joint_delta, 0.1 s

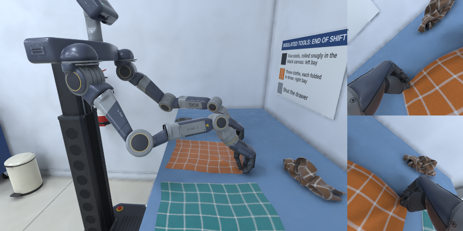R joints 15 46 -44 58 15 -59 29, 669 -141 836, 1 4 -100, 100 -5 0, 0, tips 15 37 125, 21 51 126, 4 48 125, -13 47 121, -28 49 109. L joints 8 52 -45 49 20 -55 26, 685 89 837, 0 -4 -100, -100 6 -1, 0, tips 15 -39 126, 21 -54 126, 4 -53 126, -13 -47 121, -27 -49 110. Torso joints 601. Base. Camera 469 -836 1282, -11 95 -30, 99 11 -4

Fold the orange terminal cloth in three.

R508493498522490489502500t501515495i499490497m501496498r500500500l500500500 L509490498527491490506500t501483494i499510496m501505497r500500500l500500500 B500500500
